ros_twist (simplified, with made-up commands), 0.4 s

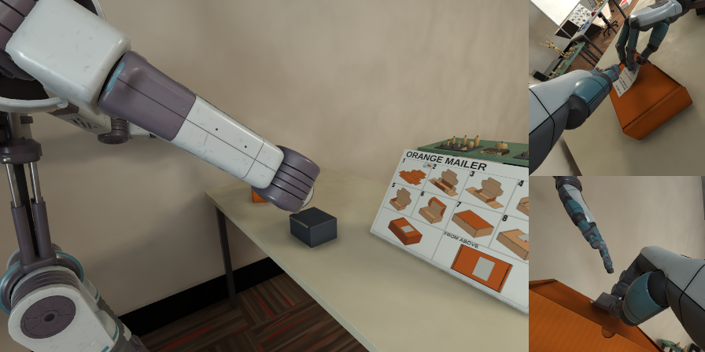R 817 116 112, 60 57 -56, 41 38 83, 0, tips 22 47 153, 30 64 155, 6 67 154. L 781 296 141, 15 5 -99, -65 76 -5, 35, tips 73 -128 92, 37 -177 120, 6 -189 126. Base. Camera -40 -718 481, 64 71 -29, 72 -69 -9

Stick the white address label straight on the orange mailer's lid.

right_twist: {linear: {x: 0.005, y: 0.001, z: -0.009}, angular: {x: -0.20, y: 0.20, z: 0.04}}
right_gripper: {position: 0.000}
right_thumb: {thumb_x: 0.000, thumb_y: 0.000, thumb_z: 0.000}
right_index: {index_x: 0.000, index_y: 0.000, index_z: 0.000}
right_middle: {middle_x: 0.000, middle_y: 0.000, middle_z: 0.000}
left_twist: {linear: {x: 0.078, y: -0.040, z: -0.061}, angular: {x: 0.30, y: 0.08, z: -0.45}}
left_gripper: {position: 0.035}
left_thumb: {thumb_x: 0.000, thumb_y: 0.000, thumb_z: 0.000}
left_index: {index_x: 0.000, index_y: 0.000, index_z: 0.000}
left_middle: {middle_x: 0.000, middle_y: 0.000, middle_z: 0.000}
cmd_vel: {linear: {x: 0.000, y: 0.000}, angular: {z: 0.000}}
